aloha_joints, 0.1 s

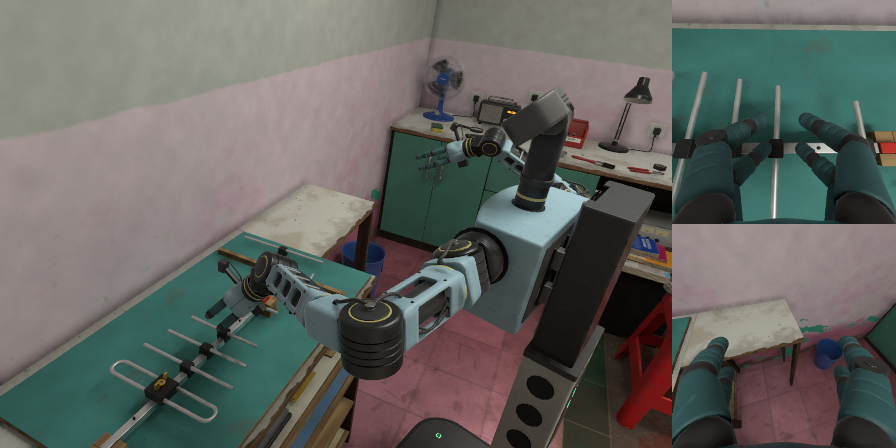R joints -24 69 46 130 61 -63 117, 502 -402 291, 87 0 -50, 0 -100 0, 112, tips 19 -66 131, 19 66 131, -19 66 131, -19 -66 131. L joints 64 96 -77 116 -122 48 -41, 494 465 109, 61 15 -78, 25 -97 1, 30, tips 19 23 131, 19 -23 131, -19 -22 131, -19 21 130. Torso joints 611. Base. Camera -201 963 804, 55 -69 -47, -75 -65 9
[1.124, 1.679, -1.339, 2.033, -2.126, 0.841, -0.708, 0.27, 0.019, 0.023, 0.131, 0.019, -0.023, 0.131, -0.019, -0.022, 0.131, -0.019, 0.021, 0.130, -0.424, 1.211, 0.810, 2.266, 1.072, -1.097, 2.038, 1.00, 0.019, -0.066, 0.131, 0.019, 0.066, 0.131, -0.019, 0.066, 0.131, -0.019, -0.066, 0.131, 0.611, 0.000, 0.000, 0.000]

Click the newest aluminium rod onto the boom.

[1.113, 1.642, -1.340, 2.052, -2.195, 0.875, -0.626, 0.27, 0.019, 0.023, 0.131, 0.019, -0.023, 0.131, -0.019, -0.023, 0.131, -0.019, 0.023, 0.131, -0.424, 1.210, 0.811, 2.267, 1.073, -1.097, 2.038, 1.00, 0.019, -0.066, 0.131, 0.019, 0.066, 0.131, -0.019, 0.066, 0.131, -0.019, -0.066, 0.131, 0.611, 0.000, 0.000, 0.000]
